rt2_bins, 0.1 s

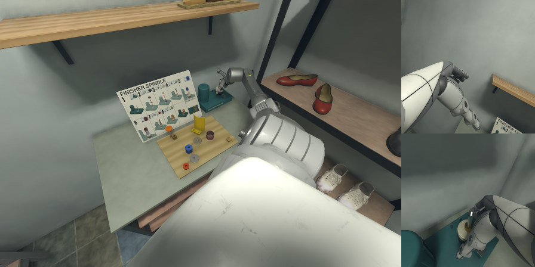R 537 -860 100, 45 11 -89, 23 -97 -1, 66, tips 9 -5 134, 16 107 135, 7 48 78, -11 43 69. L 506 105 561, 48 -77 -43, -88 -42 -22, 104, tips 9 10 133, 25 -112 135, 6 -113 135, -11 -113 131. Base. Head -53 50. Camera 102 -64 673, 38 -51 -77, -80 -60 0

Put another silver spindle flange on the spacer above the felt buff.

0 128 128 128 128 128 128 74 128 128 128 128 128 128 128 128 128 128 128 128 128 129 128 128 128 128 0 128 128 128 128 128 128 128 128 128 128 128 128 128 128 128 128 128
